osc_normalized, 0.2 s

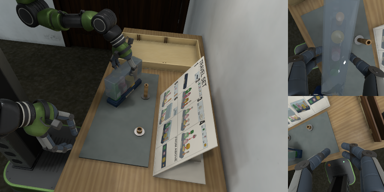R 418 -275 205, 41 11 -91, -22 -95 -21, 26, tips 0 -22 146, 12 21 147, -12 21 146. L 500 137 153, 3 14 -99, 90 -43 -3, 55, tips 0 36 145, 12 -36 147, -12 -35 147. Base. Camera 653 -553 713, -5 69 -72, 99 13 5

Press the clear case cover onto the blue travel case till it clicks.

[0.000, 0.000, 0.000, 0.000, 0.000, 0.000, 0.59, 0.000, 0.000, 0.000, 0.000, 0.000, 0.000, 0.000, 0.000, 0.000, -0.001, 0.000, -0.010, 0.000, 0.000, 0.000, 0.36, 0.000, 0.000, 0.000, 0.000, 0.000, 0.000, 0.000, 0.000, 0.000, 0.000, 0.000, 0.000]
